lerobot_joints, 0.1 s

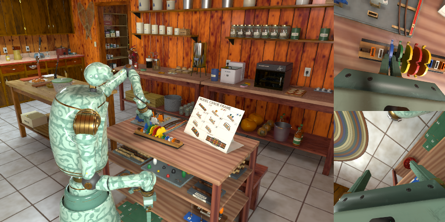R joints 6 -2 11 107 136 124 125, 372 -295 617, 0 0 -100, 0 100 0, 110. L joints -42 138 44 136 -125 84 110, 420 245 902, 24 24 -94, 70 -71 0, 6. Torso joints 241. Base. Camera 307 -1350 1569, 15 93 -34, 99 -15 0
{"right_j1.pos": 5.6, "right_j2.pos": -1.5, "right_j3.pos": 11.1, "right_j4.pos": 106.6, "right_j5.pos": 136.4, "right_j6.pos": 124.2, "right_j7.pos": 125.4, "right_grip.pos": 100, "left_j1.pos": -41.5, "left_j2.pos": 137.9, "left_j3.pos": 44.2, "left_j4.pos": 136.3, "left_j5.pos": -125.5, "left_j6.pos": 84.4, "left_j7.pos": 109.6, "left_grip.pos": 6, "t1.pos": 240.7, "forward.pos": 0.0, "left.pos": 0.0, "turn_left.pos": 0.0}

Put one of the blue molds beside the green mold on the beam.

{"right_j1.pos": 5.6, "right_j2.pos": -1.5, "right_j3.pos": 11.1, "right_j4.pos": 106.6, "right_j5.pos": 136.4, "right_j6.pos": 124.2, "right_j7.pos": 125.4, "right_grip.pos": 100, "left_j1.pos": -42.5, "left_j2.pos": 138.2, "left_j3.pos": 43.9, "left_j4.pos": 136.1, "left_j5.pos": -126.4, "left_j6.pos": 83.9, "left_j7.pos": 110.3, "left_grip.pos": 0, "t1.pos": 240.7, "forward.pos": 0.1, "left.pos": 0.0, "turn_left.pos": 0.0}
